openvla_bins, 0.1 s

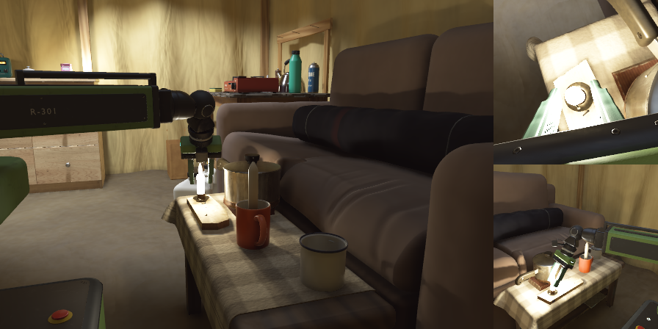R -137 42 1134, -8 76 64, 99 -4 16, 42. Camera 359, 0 -98 -20

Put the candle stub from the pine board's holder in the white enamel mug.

128 128 128 127 128 128 97
